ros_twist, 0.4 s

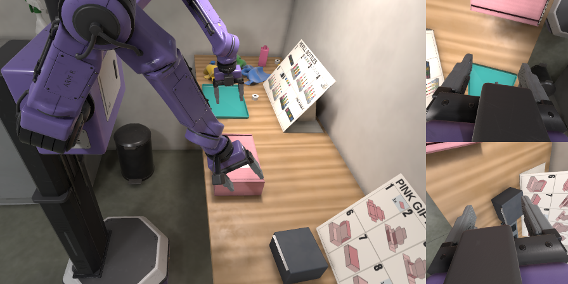R 503 -211 1051, 57 0 -82, 82 0 57, 80. L 504 193 1053, 17 -1 -99, -99 0 -17, 80. Base. Camera 341 -711 1632, 10 74 -66, 100 -6 7

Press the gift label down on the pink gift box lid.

finished: true
